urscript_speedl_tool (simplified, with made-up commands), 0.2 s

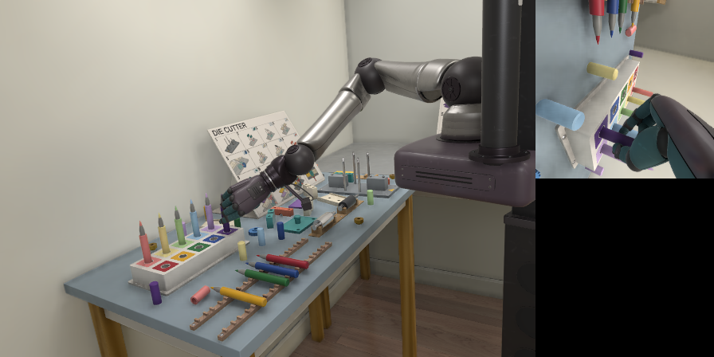R -146 340 981, -73 52 44, -49 5 -87, 5, tips 16 33 124, 16 60 125, 7 45 62, -10 43 56, -22 42 51. Base. Camera 420, -3 25 97, 99 11 0

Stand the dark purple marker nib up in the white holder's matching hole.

speedl(in_tool([-0.004, 0.000, -0.014, 0.00, 0.00, 0.00]), a=5)
rq_move(231)
set_thumb([-0.001, -0.026, 0.000])
set_index([-0.005, 0.024, 0.001])
set_middle([0.000, 0.000, 0.000])
set_ring([0.000, 0.000, 0.000])
set_little([0.000, 0.000, 0.000])
set_base([0.000, 0.000, 0.00])
